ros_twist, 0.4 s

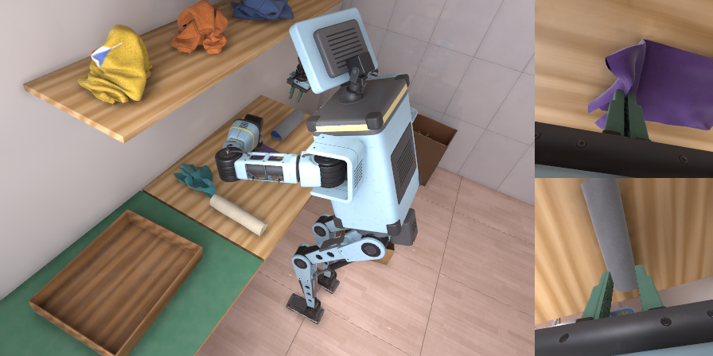R 478 -358 178, 14 0 -99, 99 1 14, 30. L 467 40 50, 0 -3 -100, -1 -100 3, 3. Base. Camera -139 1115 1149, 31 -65 -69, -85 -51 10

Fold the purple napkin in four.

right_twist: {linear: {x: 0.000, y: 0.000, z: 0.000}, angular: {x: 0.00, y: 0.00, z: 0.00}}
right_gripper: {position: 0.030}
left_twist: {linear: {x: 0.002, y: -0.061, z: 0.051}, angular: {x: 0.04, y: 0.02, z: 0.00}}
left_gripper: {position: 0.006}
cmd_vel: {linear: {x: 0.000, y: 0.000}, angular: {z: 0.000}}
